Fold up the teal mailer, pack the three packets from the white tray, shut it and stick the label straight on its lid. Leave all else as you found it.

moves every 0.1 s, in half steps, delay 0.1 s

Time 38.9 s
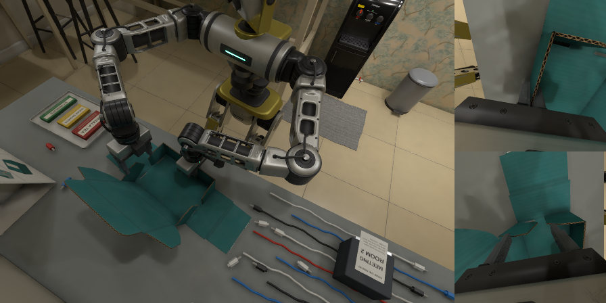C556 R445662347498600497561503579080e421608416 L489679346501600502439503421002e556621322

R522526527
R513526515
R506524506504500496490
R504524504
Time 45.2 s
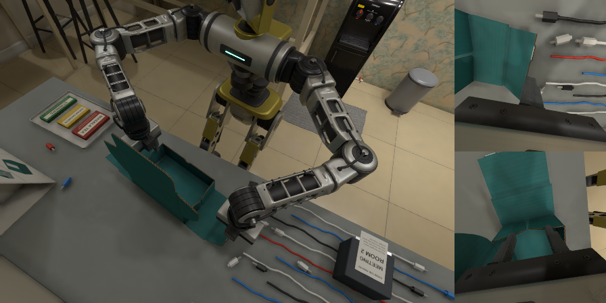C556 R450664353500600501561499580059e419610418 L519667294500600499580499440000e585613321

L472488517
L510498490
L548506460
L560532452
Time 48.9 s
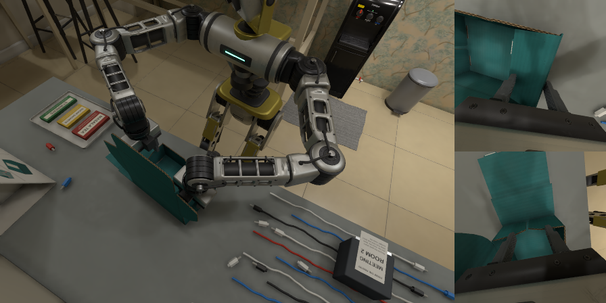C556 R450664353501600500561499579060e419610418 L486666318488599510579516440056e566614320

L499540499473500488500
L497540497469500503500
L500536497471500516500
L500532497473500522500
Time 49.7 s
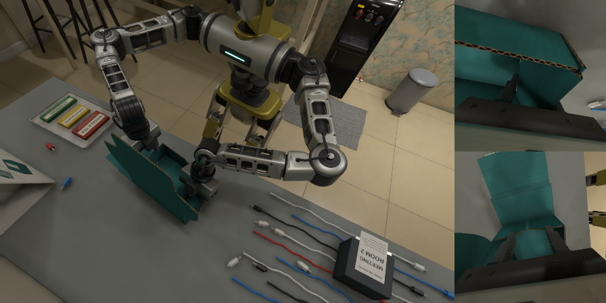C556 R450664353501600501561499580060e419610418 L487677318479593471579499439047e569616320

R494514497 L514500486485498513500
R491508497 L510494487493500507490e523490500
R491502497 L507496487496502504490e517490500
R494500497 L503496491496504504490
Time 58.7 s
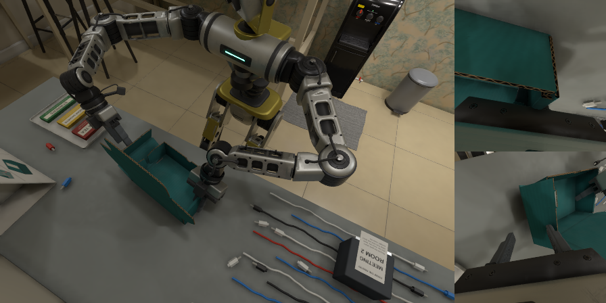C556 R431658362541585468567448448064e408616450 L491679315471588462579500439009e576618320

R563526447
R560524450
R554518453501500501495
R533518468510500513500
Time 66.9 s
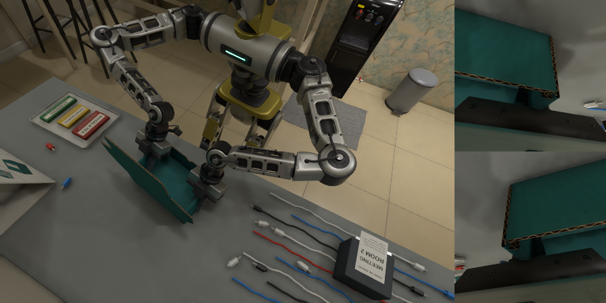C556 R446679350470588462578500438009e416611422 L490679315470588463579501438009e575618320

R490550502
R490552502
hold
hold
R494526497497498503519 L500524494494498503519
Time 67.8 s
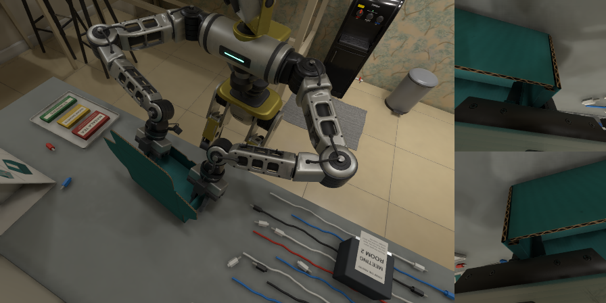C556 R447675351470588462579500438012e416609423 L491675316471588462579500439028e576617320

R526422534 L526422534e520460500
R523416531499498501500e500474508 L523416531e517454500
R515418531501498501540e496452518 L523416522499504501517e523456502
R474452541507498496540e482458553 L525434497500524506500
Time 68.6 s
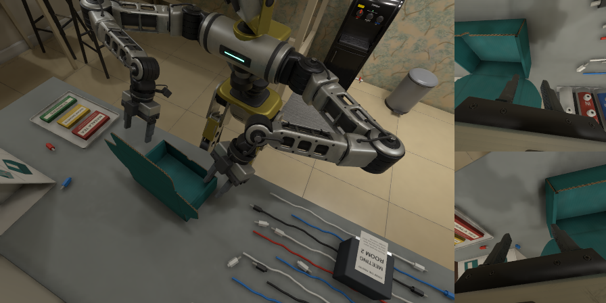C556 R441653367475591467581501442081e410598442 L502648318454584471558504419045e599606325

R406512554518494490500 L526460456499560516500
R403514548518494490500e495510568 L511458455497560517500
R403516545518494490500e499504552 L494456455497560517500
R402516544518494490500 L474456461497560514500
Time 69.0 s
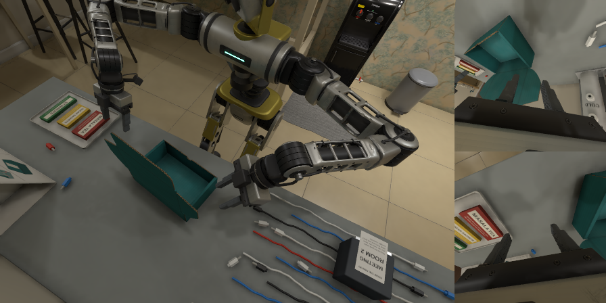C556 R418656380486597479584501446081e407601460 L507638307436577498513508401045e610607330

R402516544518492490500 L459460468497562514500
R402516544518492490500 L449462472499562516500
R406518542517494491500 L446466475499560516500
R424528535514494491500 L449468475497556514500
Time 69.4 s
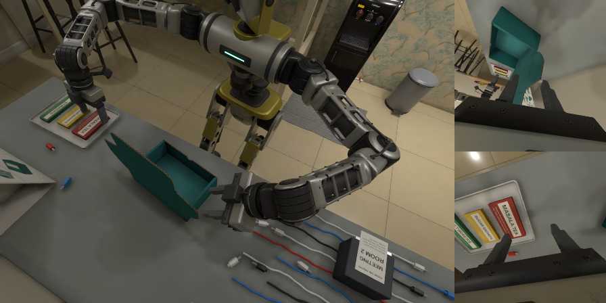C556 R400658389493599490587501450081e407603466 L500630301433570524473507404045e597608324

R442538528513494493500 L453470477497552514500e379484481
R459534519510496496500e498504484 L467478485499536510500
R475522512506498497500 L486492492
R489508506503500500500 L500500497
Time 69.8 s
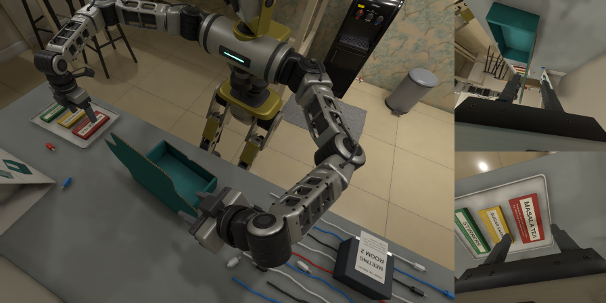C556 R386665395500600500589500454081e407605464 L489623297441564549438502421045e573605319

hold
hold
hold
hold
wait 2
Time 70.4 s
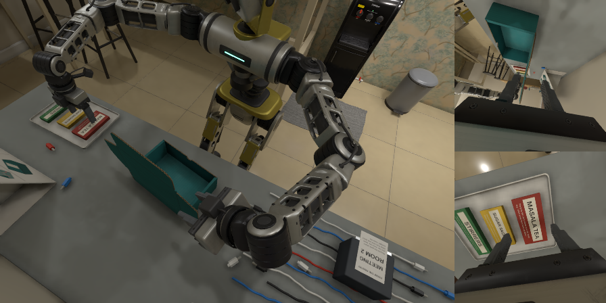C556 R385666396500600501589500454081e407604464 L490623297440564548439502421045e573605319

R501498501 L501500501
hold
L501500501499500501500
hold
hold
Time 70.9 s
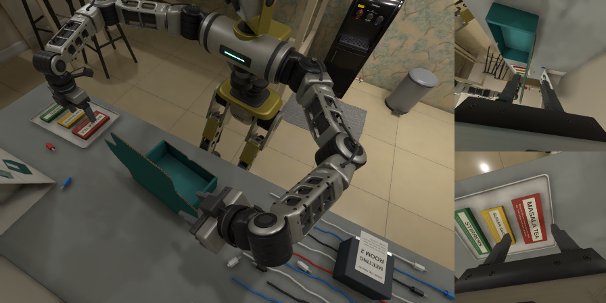C556 R385666396500600501589500454081e407604464 L490623297440564547439501421045e573605319

R504530504499500499497 L499500499
R510556507
R507556507
R503540503
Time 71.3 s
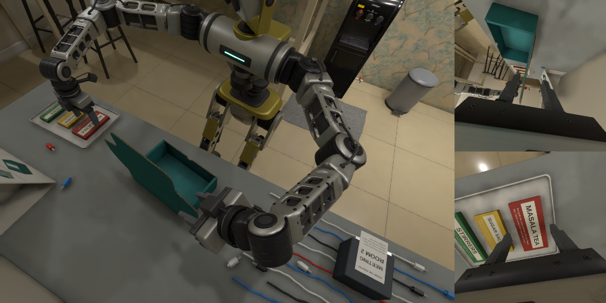C556 R386673397501600500589500454078e407606465 L490623297440564547439501421045e573605319

R500528500
R500522500
R500516500
R500510500
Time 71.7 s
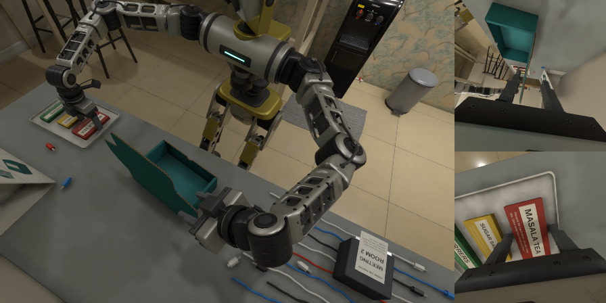C556 R386679397501600500589500454078e407609464 L490623297440564547439501421045e573605319

hold
hold
R500500500500500500478
hold
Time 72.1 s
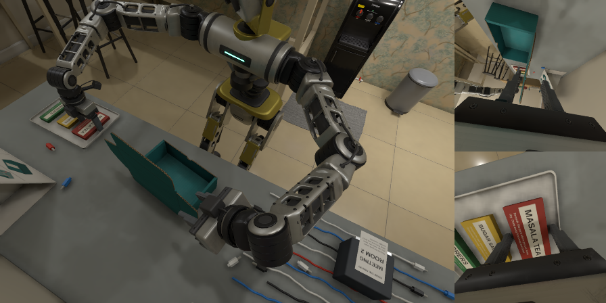C556 R386680397500600500589500454078e407609464 L490623297440564547439501421045e573605319

hold
hold
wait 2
R500484500
R504466499
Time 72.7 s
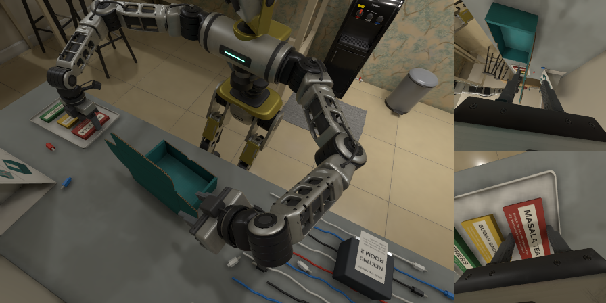C556 R386680397500600500589500454063e407609464 L490623297440564547439501421045e573605319

R524442490499494501500
R546428478500486500500e501470499
R565430468500468500500
R576442462500450500500
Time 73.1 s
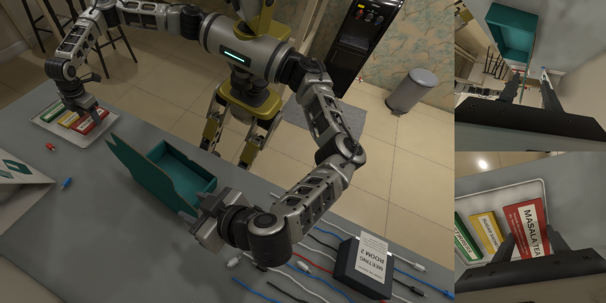C556 R391669395500600499591500458063e407605465 L490623297440564547439501421045e573605319

R584458459500442500500
R588470455501440499500
R590478453501440499500
R590480453500440500500e506480442
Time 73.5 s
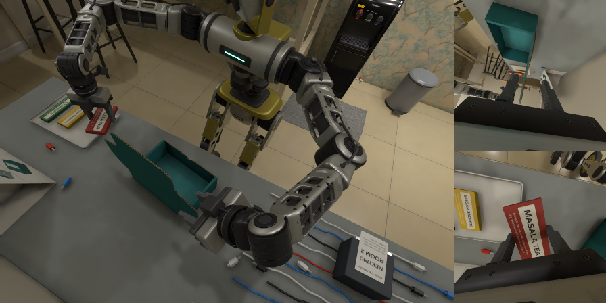C556 R409659386500600500600500497063e407602458 L490623297440564547439501421045e573605319

R588484449500440500500
R587488445500440500500
R585496441500440500500
R584498437499440499500
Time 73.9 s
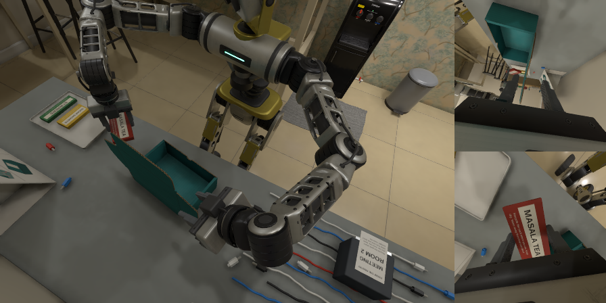C556 R425655376500600500593500536063e409599444 L490623297440564547439501421045e573605319

R581500434499440499500
R581502434500444500500e537494416
R580504435499466501500
R580504432499488501500
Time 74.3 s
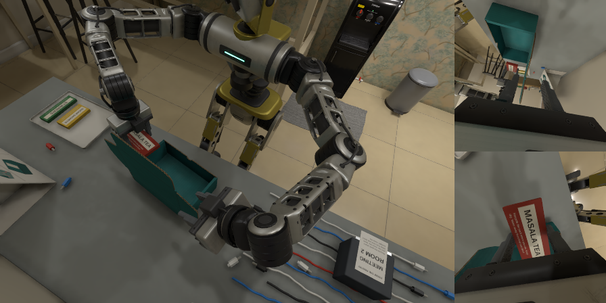C556 R445655361500600500565500576063e415598426 L490623297440564547439501421045e573605319

R580504432
R580504435
R574502441e559498440
R564502448e557498447
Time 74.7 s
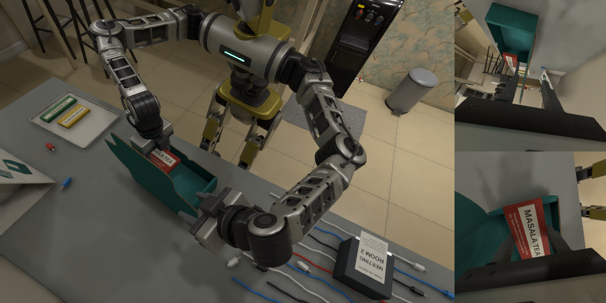C556 R462656347499600500561500579063e427599409 L490623297440564547439501421045e573605319

R543500461499500499500e542502463
R524500478e524502478
R508502491
hold
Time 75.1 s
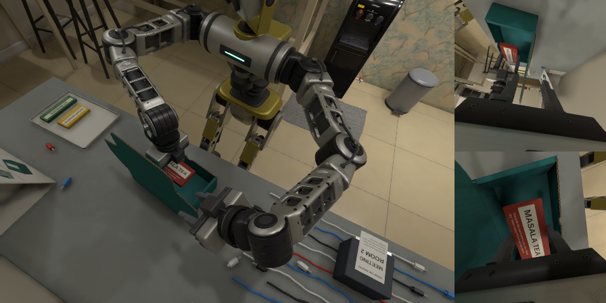C556 R472656338500600500561500579063e436599400 L490623297440564547439501421045e573605319

R500500500
hold
hold
hold
R499538504
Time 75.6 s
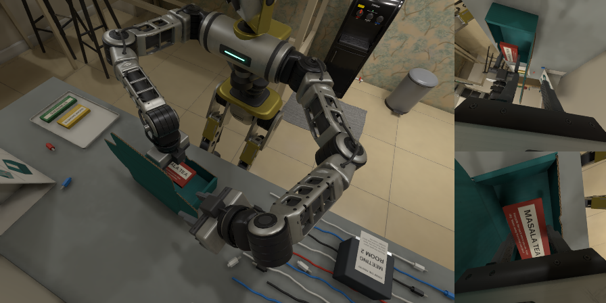C556 R473656338500600500561500579063e436599400 L490623297440564547439501421045e574605319

R499576507
R500594506
R500588503
R501566501e504526496
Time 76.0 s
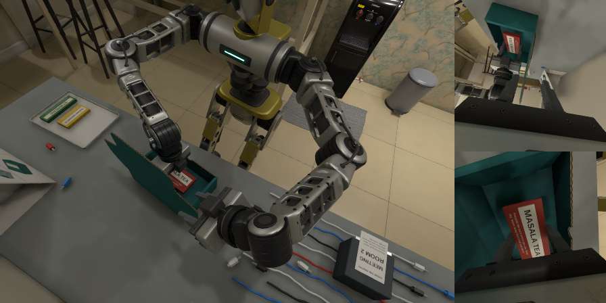C556 R472669339500600500561500579063e436606400 L490623297440564547439501421045e574605319

R500538500e503512497 Le499504499
R499516499
R500510500500500500514
hold
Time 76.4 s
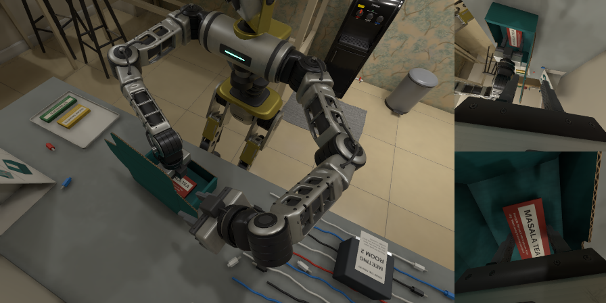C556 R473679339500600500561500579063e436610400 L490623297440564547439501421045e573605319

R500502500
hold
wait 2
R497456503
R494412506
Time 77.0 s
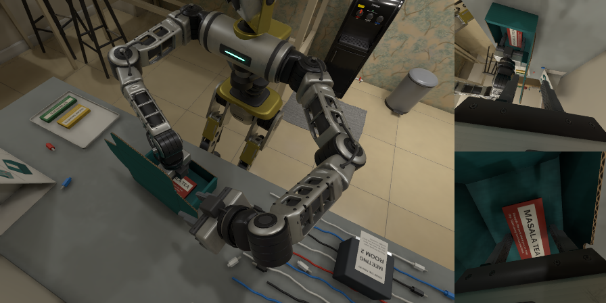C556 R473679339500600500561500579077e436611400 L490623297440564547439501421045e573605319

R489392511
R479400519e480448520
R458424535e464452540
R437450550500500500497
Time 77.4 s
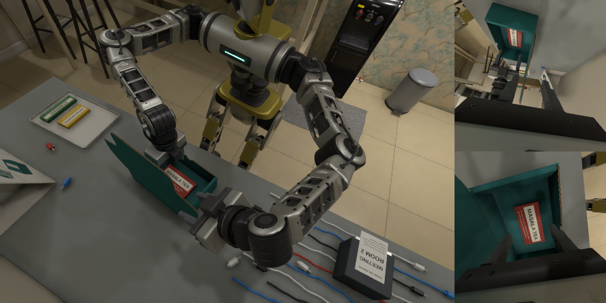C556 R469658342500600499561501579077e433601403 L490623297440564547439501421045e573605319

R422476561
R416494563501502499500
R415502565503512500500
R416502566501524501500
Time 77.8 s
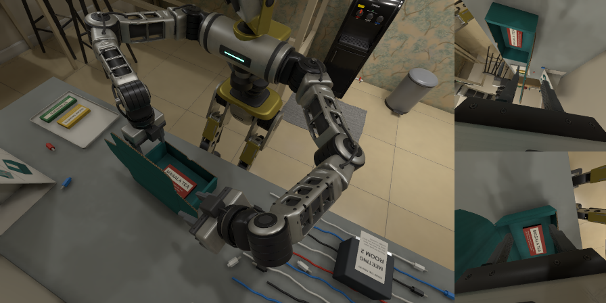C556 R455653353500600499561501579074e420597417 L490623297440564547439501421045e573606319

R416502566500536500500e460498581
R415504565500542500500e466498584
R413504561501544499500e473502580
R412504559501542499500
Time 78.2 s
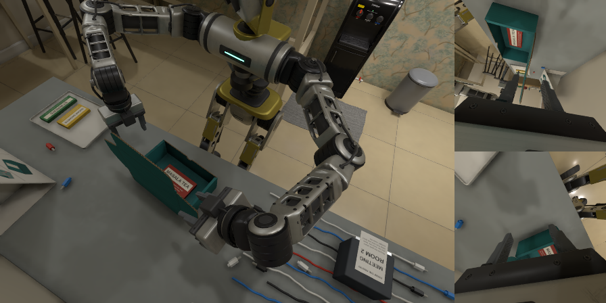C556 R434654369500600499581501559074e411598436 L490623297440564547439501421045e573606319

R409506556501542501500
R407510555501542501500
R406510551500544500500
R405510549500544500500
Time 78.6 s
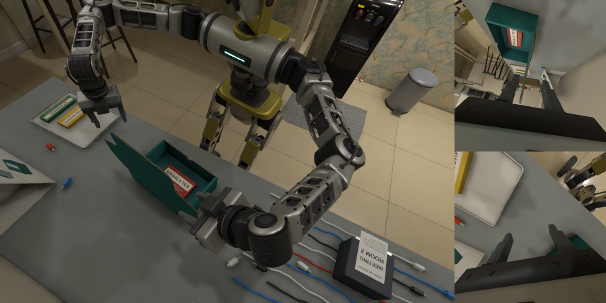C556 R415655381500600500595500531074e408600452 L490623297440564547439501421045e573606319

R406508548501542501500e499500547
R407510549501542501500
R406508548500542500500
R406510551500544500500
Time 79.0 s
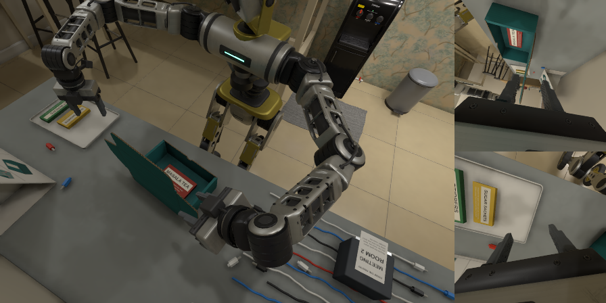C556 R394657392500600500600500499074e407601462 L490623297440564547439501421045e573606319

R406510548500544500500
R409512548501542501500
R421526541501538501500
R438536532500534503500
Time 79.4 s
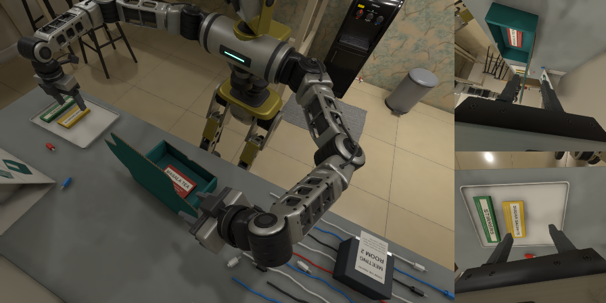C556 R375660402500600500595500468074e407604467 L490623297440564547439501421045e573606319

R461532520499524501500
R479518510500514500500
R492506503
hold
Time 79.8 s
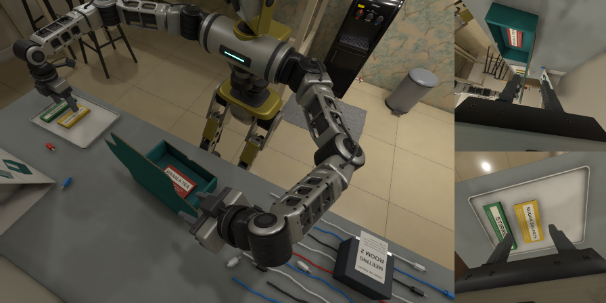C556 R367666406500600500588500453074e407606466 L490623297440564547439501421045e573606319

R500500500
hold
R500504500e501494501
R503528500
R503552500
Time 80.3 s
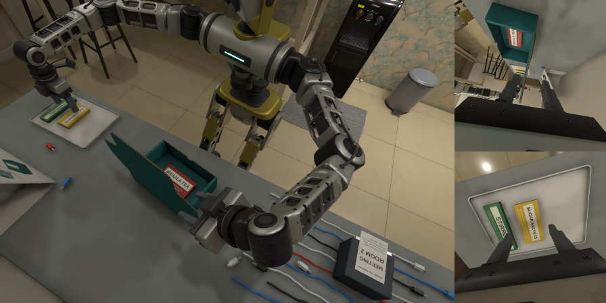C556 R367666406500600500589500454074e407606466 L490623297440564547439501421045e573605319

R500556500
R499540499
R500528500499500501500
R500522500
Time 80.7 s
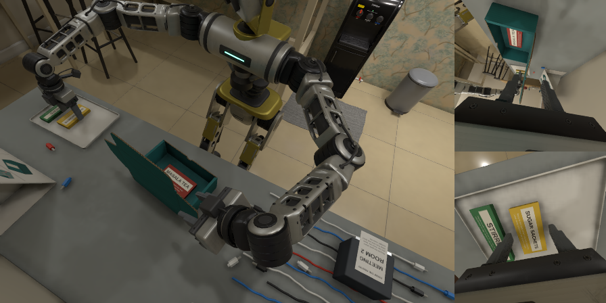C556 R367677406500600500589500454074e407609465 L490623297440564547439501421045e573605319

R500514500
R500508500
R500504500
hold
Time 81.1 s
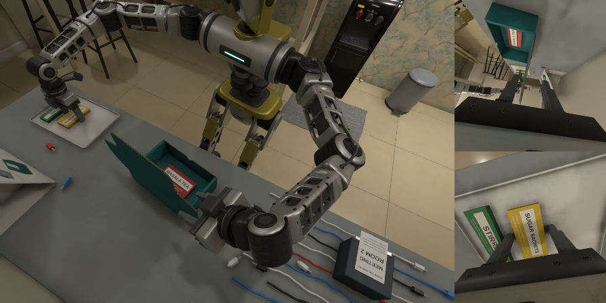C556 R367680406500600500589500454074e407610465 L490623297440564547439501421045e573605319

hold
R500500500500500500473
hold
hold
hold
